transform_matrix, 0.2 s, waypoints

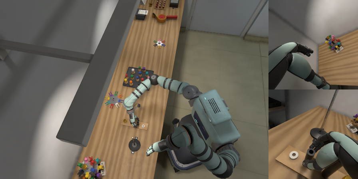R 497 -237 62, -42 24 -87, 51 86 0, 31, tips 13 18 104, 18 62 105, 4 62 105. L 486 111 641, 0 0 -100, -100 0 0, 81, tips 13 10 103, 18 -89 104, 3 -90 105. Base. Camera 595 250 1498, -10 -49 -87, -95 30 -6
right matrix: -0.753 0.506 -0.420 0.497 0.444 0.862 0.244 -0.237 0.486 -0.003 -0.874 0.062; gripper: 0.031; thumb: 0.013 0.018 0.104; index: 0.018 0.062 0.105; middle: 0.004 0.062 0.105
left matrix: 0.000 -1.000 0.001 0.486 -1.000 0.000 0.001 0.111 -0.001 -0.001 -1.000 0.641; gripper: 0.081; thumb: 0.013 0.010 0.103; index: 0.018 -0.089 0.104; middle: 0.003 -0.090 0.105
base: 0.000 0.000 0.000

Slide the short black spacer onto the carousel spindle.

right gripper: 0.023; thumb: 0.013 0.023 0.104; index: 0.018 0.056 0.105; middle: 0.004 0.058 0.105
left matrix: 0.000 -1.000 0.000 0.486 -1.000 0.000 0.001 0.111 -0.001 0.000 -1.000 0.641
